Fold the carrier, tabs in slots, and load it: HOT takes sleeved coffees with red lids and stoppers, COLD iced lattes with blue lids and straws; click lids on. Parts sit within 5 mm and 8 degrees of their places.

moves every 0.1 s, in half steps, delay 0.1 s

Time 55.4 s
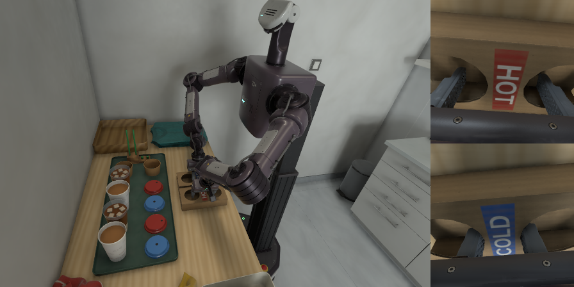C532 R501705468508594467597500525038e485603557 L507703449492594533403500476088e535601364

R502502501500500500506
hold
hold
L502500501
hold
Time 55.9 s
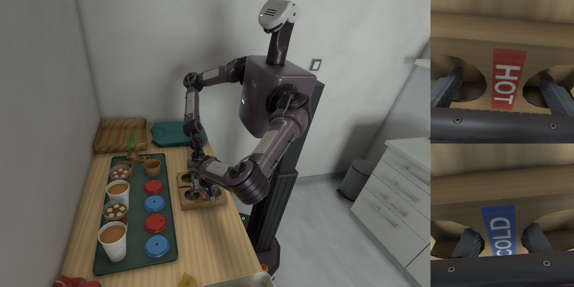C532 R501705468508594467597500525044e485603557 L506703449492594533403500476099e535601364

R504494502 L503496499
R500476509 L504474491
R497454516e495468524 L506448483
R496436518e495460529 L503432479500498500500
R491432520e497458525 L493428477500496500500
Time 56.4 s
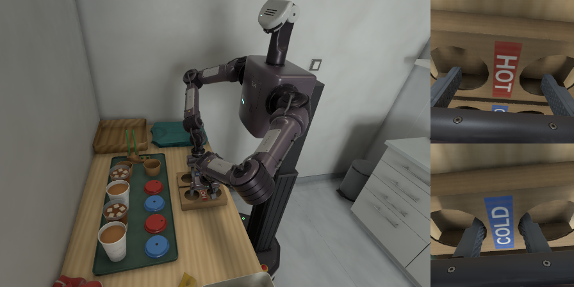C532 R500696471508594466597500525044e485598562 L507693446491594534403500476099e538595360

R464452520505498503500 L460440463500488500500
R432474521512496503500 L426456451500478500500
R407488522514496502500 L406466442500474500500
R394494527516496503500 L400468437500472500500e488472501
R392494531517496506500 L399466438500470500500
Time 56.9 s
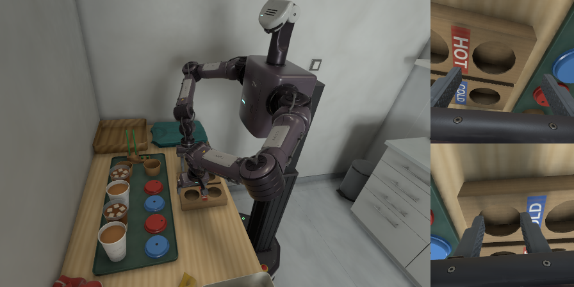C532 R481689477507597476596500527044e482589561 L487681432485594531410500457099e540586356

R395494530519496507500 L402466440500470500500
R392494531519496507500e478476454 L402464440500472500500
R393492529517496506500e479476450 L401464437498472499500
R395492530517496506500 L400466437500470500500
R402494529515496505500 L401468437499470502500
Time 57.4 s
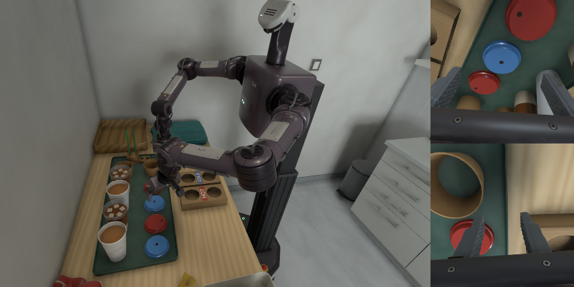C532 R450687485502600493595500531044e477583550 L459672415478594526425501433099e534582359

R423496521513498504500 L401466439499472502500
R448496515509498504500 L402464440499472502500
R476496508 L407468440500472500500e446484543
R496498505502500501500 L415476446500474500500
L442500463497482501500
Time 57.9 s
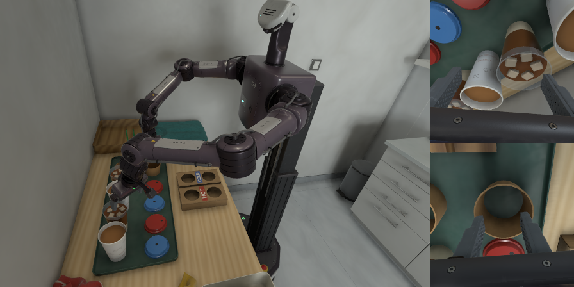C532 R438686488500600500594500533044e475582543 L432664398472594520445501416099e523579368

L471526482497490501500
L491524491
L501508498
hold
hold
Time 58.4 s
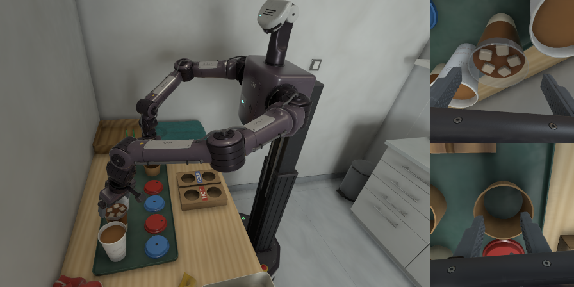C532 R438686488500600501594500533044e475582543 L427668395470594518449500414099e520581372

R502498501
hold
hold
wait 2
R504514500 L500514509
R506528501 L495530515
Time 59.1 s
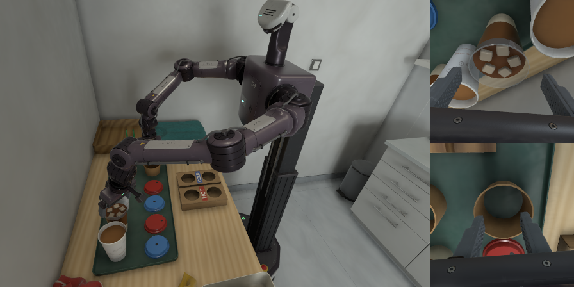C532 R438687488500600500595500533044e475583542 L427669396470594518449500414099e519582372

R506532501 L492534516
R502526501499500502500 L490528511
R504524502 L494526508
R504520502 L497522505
R502510501 L500512504
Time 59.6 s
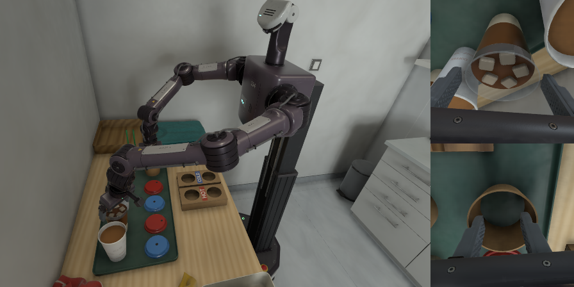C532 R438695488500600500594500533044e476587541 L424677398471594517449500414099e516586378

hold
hold
R504498502
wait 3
R504498500 L503496499
hold
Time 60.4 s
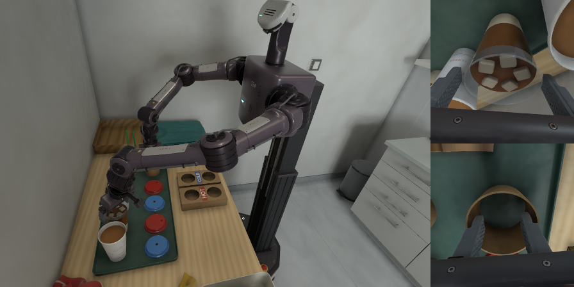C532 R438696488500600500594500533044e476588541 L424678398470594517449500414099e516587378

hold
hold
L505498503500500500480
hold
L504498502
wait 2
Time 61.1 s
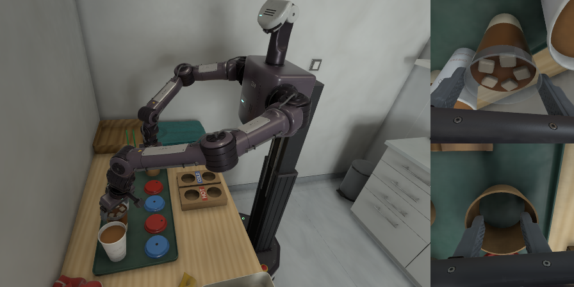C532 R438696488500600500594500533044e476588541 L424678398470594517449500414082e516586378

hold
L504484502
L505460503
L515434511499502502500
L535422528500506500500
L555432546500510500500e523470466
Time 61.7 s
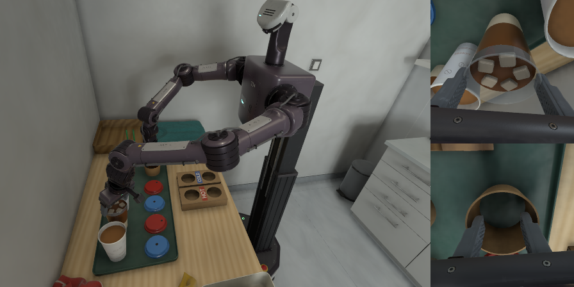C532 R438696488500600500594500533044e476588541 L426669400471594518448500415082e519581372

Re499496488 L574460562500512500500e527482466
L585484574500514500500e526496473
L585492576502514501500e524504478
L585494574502514501500e516504485
L585492574500514500500
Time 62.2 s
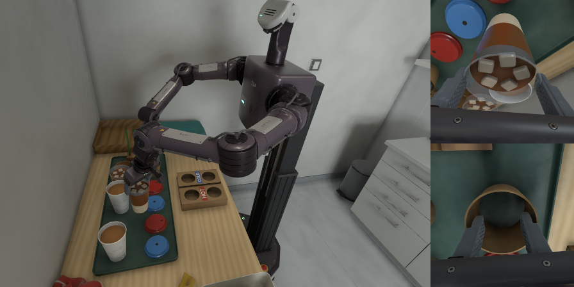C532 R438696488500600500594500533044e476587540 L447661418473594521438500421082e528579364

L585492576500516500500
L585492576501516498500
L586492574501514498500
L586492574500514500500e492504507
R502498501 L586492574500514500500e486500511
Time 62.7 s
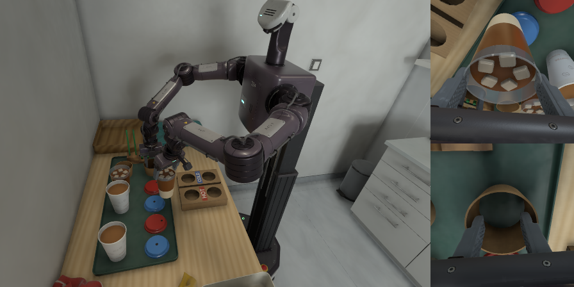C532 R438696488500600500594500533044e476587540 L470660439476594524428500431082e529580363

L586492574500516500500e481504517
L585494574501516498500e475508526
L586494574501514498500e468508529
L586492574500514500500e462508537
L586492574500514500500e457508544
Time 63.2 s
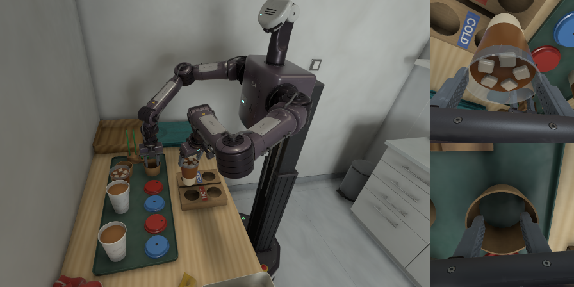C532 R438696488500600500594500533044e476587540 L493658459480594527419500441082e521582370

L581496572500514500500e455510552
L574502564500514500500e460514556
L557512547501510498500e473516543
L534528525501506498500
L515528510
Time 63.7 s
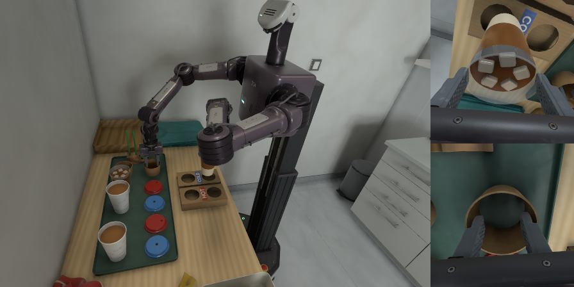C532 R438696488500600500594500533044e476587540 L512660476484594530413500451082e512586383

hold
hold
L503496499
hold
L502508501
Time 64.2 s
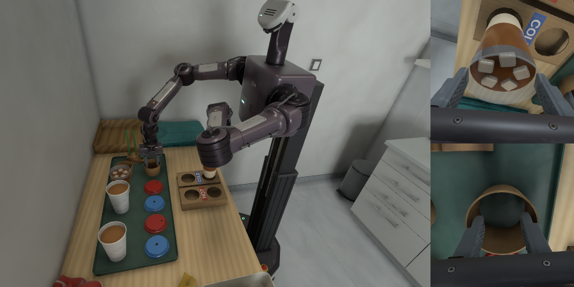C532 R438696488500600500594500533044e476587540 L513663476484594530413500451082e512588384

L502526501
L503540499
L503546499
L504540497
L503528499
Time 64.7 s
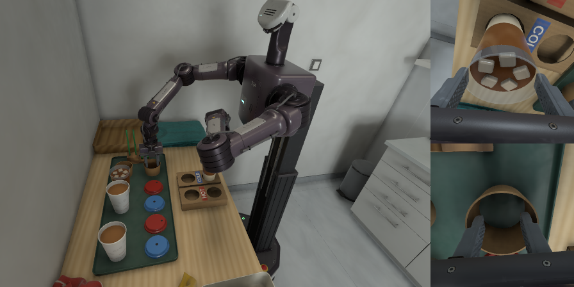C532 R438696488500600500594500533044e476587540 L513673476484594530413500451082e515595383

L503520499
L503516499
L503510499
hold
hold
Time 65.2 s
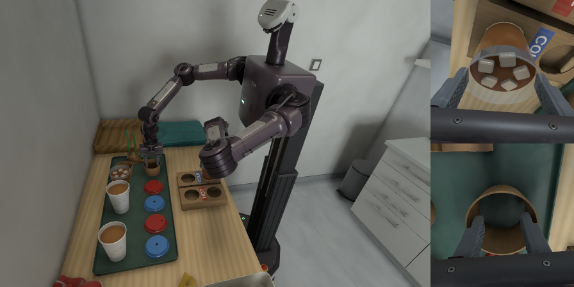C532 R438696488500600500594500533044e476587540 L513678476484594530413500451082e516597383

R503498499500500500512 L502502501499500502518
hold
hold
hold
hold
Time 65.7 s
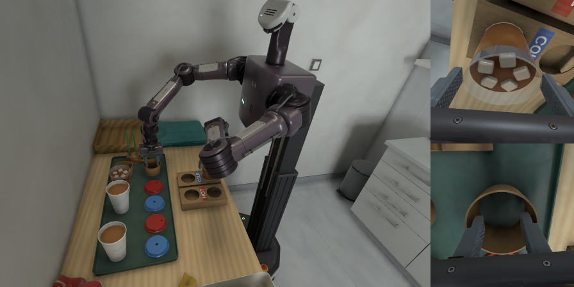C532 R438696488500600500594500533055e475587540 L512678476483594530413500452100e516597383

hold
L503482499e495484497
L501454498e489470499
L481440489500498500500e494462488
L452446470502494501500e510458465
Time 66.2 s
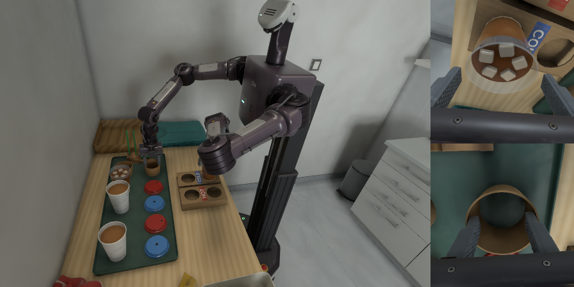C532 R438696488500600500594500533055e476587540 L511670475483594530413500451100e514592382

R502498501 L425460453502490501500
L406478442502490501500
R506482496 L399490438502490501500
R512456494 L397494437503488504500e526480464
R536440484 L399494438503488504500
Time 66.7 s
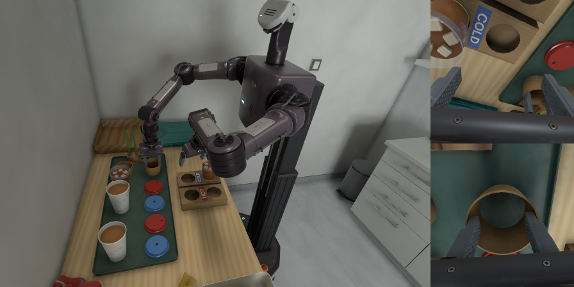C532 R439691487500600500594500533055e475585542 L485665460479593530418500443100e521584370

R574440466 L401494439501488503500
R598444454 L399494438501488503500
R604448450 L398492440504488502500
R605448448e495484482 L397494437504488502500e489488510
R605448448e492472465 L398494440501488503500
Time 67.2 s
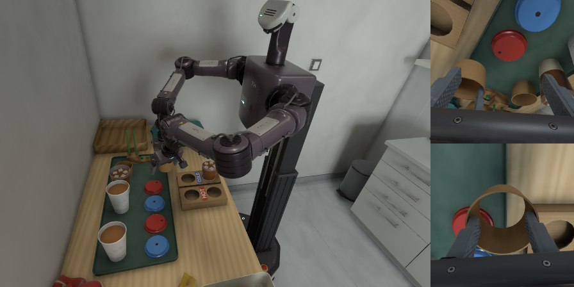C532 R464676475499600500595501533055e475579543 L456663443474592530425501434100e522582369

R605448448e491454454 L398492440501488503500
R605448448498500499500e494446442 L400492441503488504500
R605448448e498440435 L401494439503488504500
R607448447e504442422 L402498440501488503500
R606450449e510448418 L424512455501492503500
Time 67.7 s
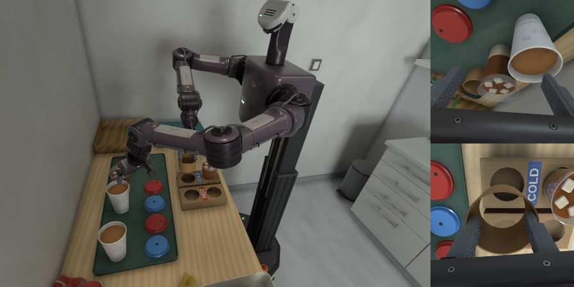C532 R492662461499600500594501533055e474565527 L428662426470591529433501426100e515580377

R606452449e519444414 L455528474499496502500
R605478452e522470413 L483532490499496502500
R599520454e523512409 L498516499499498502500
R577562464
R540594481e510578452
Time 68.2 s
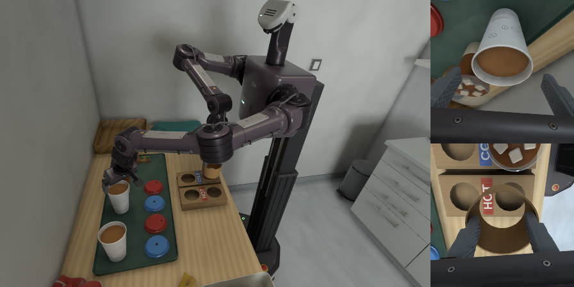C532 R519663448499600500594501533055e480562502 L421668422468591528434500425100e512583382

R513600495e501574479
R503580504
R500548504
R503520504
R501502503500500500500
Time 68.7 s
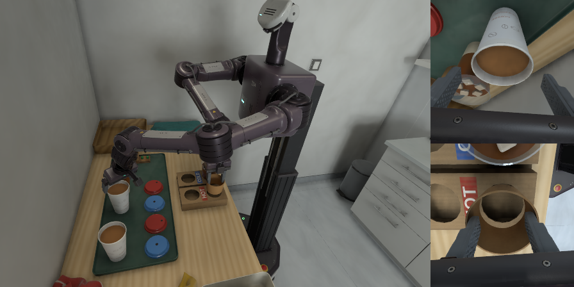C532 R520681448500600500595500533055e481575498 L421668422468591528434500425100e512583382

hold
hold
R501500503
hold
L502498505
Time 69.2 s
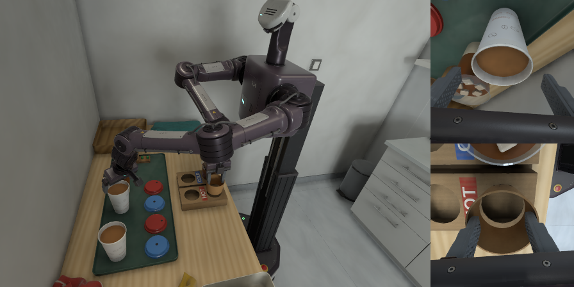C532 R520681448500600500595500533055e481575498 L421668422468591528434500424100e512583382

hold
hold
hold
R501508503 L497516507
R501520503 L490532511
R501522503 L489534513
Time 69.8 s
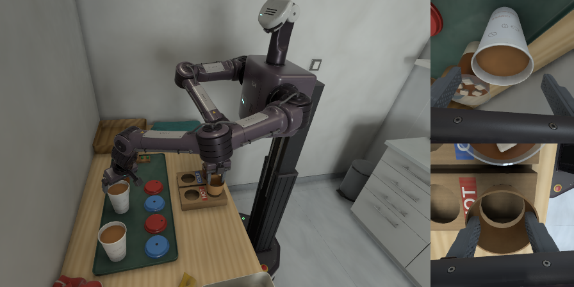C532 R520682448500600500595500533055e481576498 L420670423468591528434500425100e511585385

R501516503 L490528511
R504508502 L493526510
L497522510
L499512506
hold
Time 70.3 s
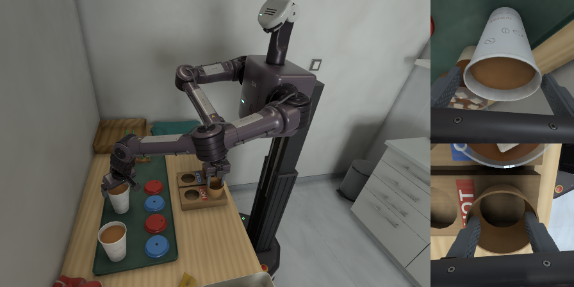C532 R520685448500600500595500533055e481578497 L417678426468591528434500425100e509588391

hold
hold
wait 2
L504496500
hold
hold
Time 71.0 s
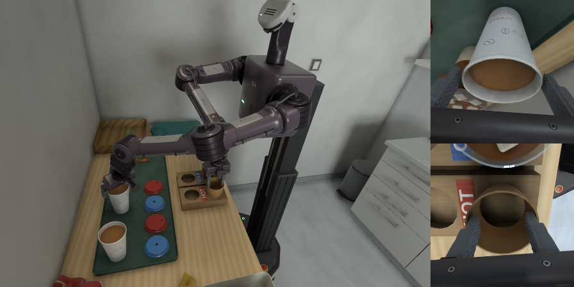C532 R520685448500600500595500533055e481578497 L417678425468591528434500424100e509588391

hold
R503500504500500500490 L504498502500500500480
hold
hold
hold
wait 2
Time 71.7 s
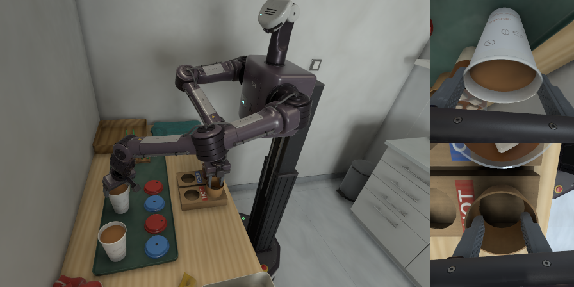C532 R520686448500600500595500533045e481578497 L417678425468591528434500424085e509588391

R500484500
R497458501 L504498502500500500495
R476446508497508501500 L505486503
R441454521495520502500 L509464504
R413474529492528503500 L526448510499508502500
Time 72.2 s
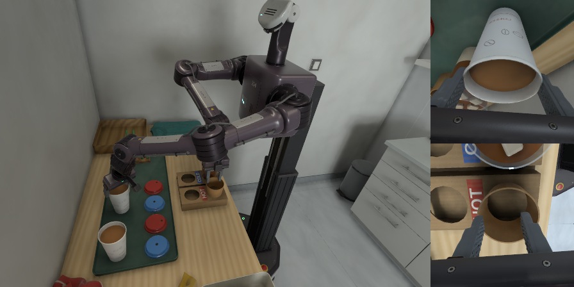C532 R514676449499600498597501526045e478572505 L418675425468591528434500424085e509587389

R395492534490532502500e476482588 L557452516500520500500
R390504536490534502500e482488589 L584462523500528500500
R389506533489536504500e488494585 L602466527500534500500
R389504533489534504500e493502579 L611468528500536500500e539480446
R386502534489534504500e498504570 L611466528501536498500e537478456
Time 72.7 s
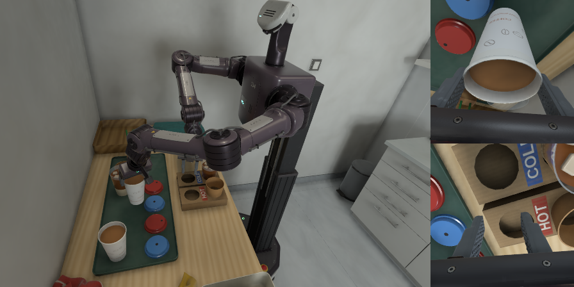C532 R483676458495599489600505494045e474569528 L440665431476591534417499444085e520581371

R387506537489536504500e498506559 L611470528501538498500e537480460
R387508537489536504500e504510553 L609470528500538500500e534482465
R386506534489536504500e503514544 L610470526500538500500e533484469
R388504535489534504500e503512530 L609468528501536498500e530486474
R386504534489534504500e503512521 L611468527501536498500e526486477
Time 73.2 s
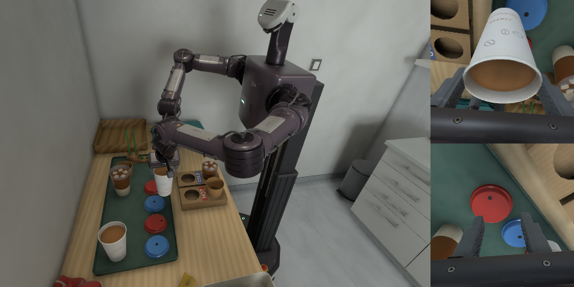C532 R451678467487598483592505460045e474571542 L470657438489591540403500476085e531576361

R386504534489534504500e502516514 L611468527502538501500e526486477
R388504535489536504500e501520503 L610470526500538500500e524488483
R388504535491536505500 L611470527501538498500
R389506533491534505500 L610468526501538498500
R395510534489534504500 L610470524501536498500e515484492
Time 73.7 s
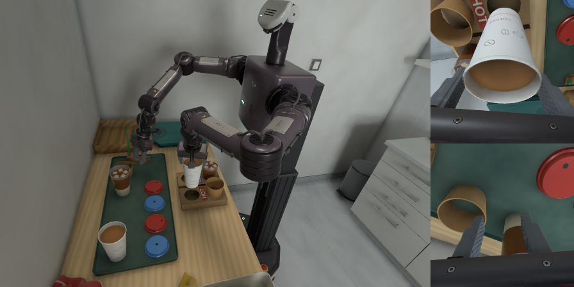C532 R419680476478595479573502432045e475577543 L499649445504591542401500511085e538573356

R416520527491526505500 L604474523500534500500e510486494
R453534515496514503500 L592482520500532500500e504494497
R483532507499506502500 L570498516501524498500e497502501
R499514502 L540518510501514498500e491508505
R503502499 L520524505e491512500
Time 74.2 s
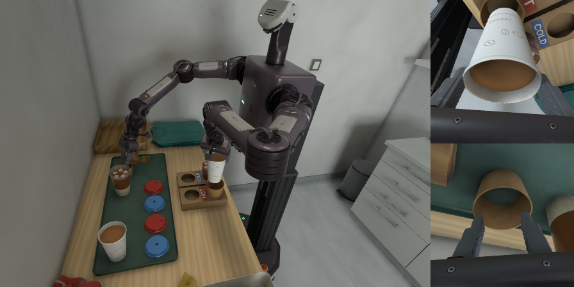C532 R406686480474594479563500423045e475583538 L520648449515591540406500535085e539572355

L508514502e497508501
Le498502499
hold
hold
R500512500 L500516500
R495526496 L498536499
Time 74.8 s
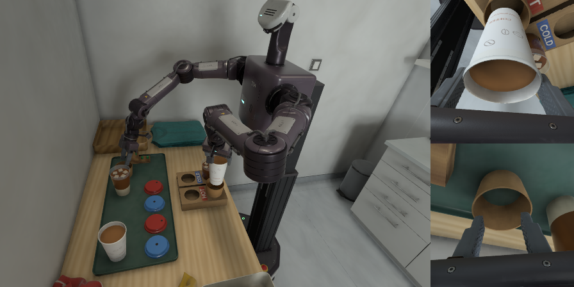C532 R406686480473594479563500423045e475584537 L521650449515591539406500535085e539574355

R496530494 L498548499
R496526494 L500552500
R495522496 L502554501
R497518496 L504554502e489520510
L503554499
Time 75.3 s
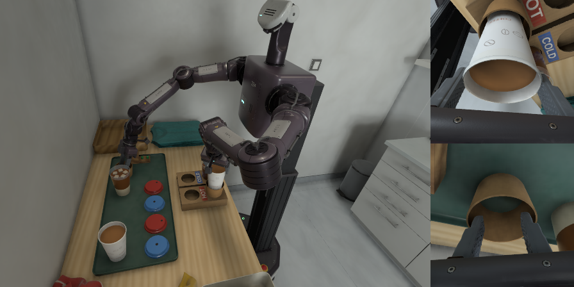C532 R404694478474594479563500423045e476590531 L520665449515591540406500535085e537581357

L503550499
R504498502 L502538501
L502524501
L502518501
L502514501
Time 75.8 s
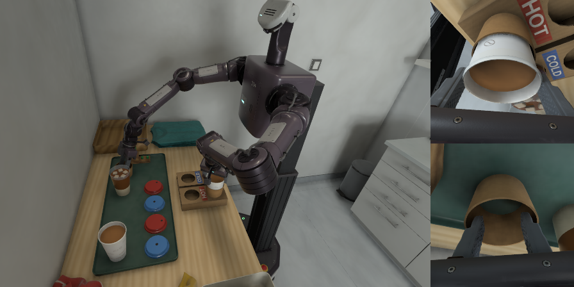C532 R403695478473594479563500423045e476590531 L520677449515591539406500535085e536586358

L502506501
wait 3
L502498501
hold
L499498502
hold
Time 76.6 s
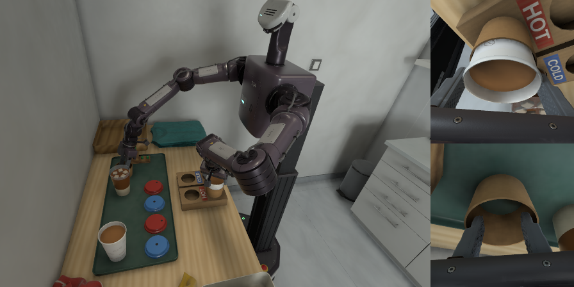C532 R404695478473594479563500423045e476590531 L520678449515591539406500535085e536586359

hold
L502498501
R504498502498500499511 L502500501500500500515
hold
hold
hold
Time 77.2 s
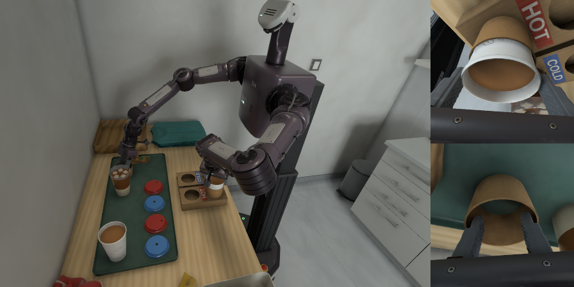C532 R404695478474594478563499423055e476591531 L520678449515591539406500535100e536586359

R504494502 L502496501
R507472499 L503472499
R520450494 L497448496499498502500
R557454478502498501500e495464533 L475442477499488502500
R591470463502496501500e497468530 L451448454498476499500
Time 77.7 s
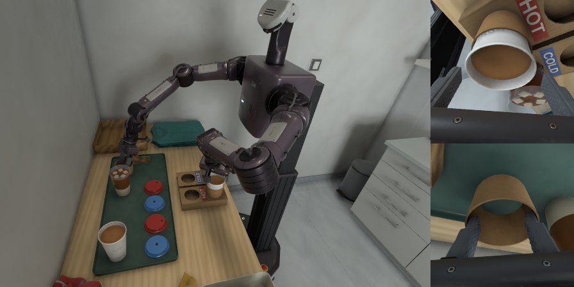C532 R409688476474594478564500423055e475585537 L517670447513591540405500531100e539582356

R608478454500494500500e500476527 L431468436499466497500
R614480452498492499500e500486518 L415486426498460499500
R615482451500492500500e500492509 L411494422498460499500
R614482452500494500500e499496497 L411494422498460499500
R614482452500494500500e498500486 L414496421496458500500
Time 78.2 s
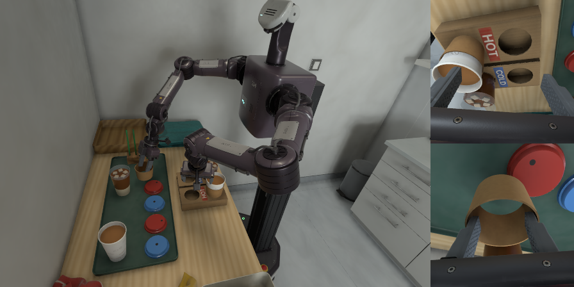C532 R440683463475594477568500427055e475580543 L495665427500591541400502496100e548577352

R614480452498494499500e497498479 L413494423496458500500
R615482453499494497500e496502471 L415494424496460498500
R614480452500494500500e496502458 L415494424496460500500
R613482454500492500500e497504450 L414494421497458501500
R613482454500492500500e498508444 L414494421497458501500
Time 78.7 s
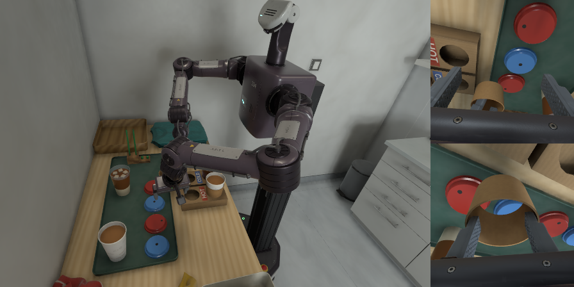C532 R471678450476594475573500431055e474580534 L470663405485592535410502457100e546576352

R612484456500494500500e502514435 L415494422496460500500
R604492459500494500500e507516430 L415492424496460500500
R571514472 L415492424496458500500
R537530487 L415494424496460500500
R514524498 L418500425496462498500
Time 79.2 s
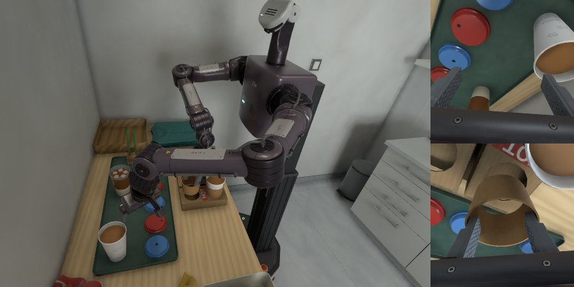C532 R493679440477594474575500434055e476585519 L446662382474594524433501426100e536576358

R504508502 L424504432497464501500
L450520456497474501500
L478532481497488501500
L496524494497496501500
hold
